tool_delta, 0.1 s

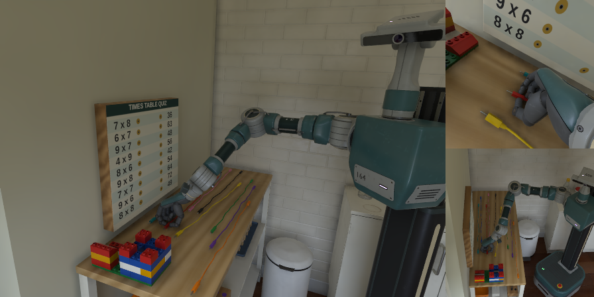R -168 516 808, -8 97 -23, -95 0 33, 1, tips 18 34 106, 19 58 108, 6 43 74, -10 40 67, -21 39 60. Base. Camera 511, 1 26 97, 100 -5 0

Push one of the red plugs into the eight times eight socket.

R500499502500500500499t501512493i502488492m500500498r500500497l500501498 B500500500
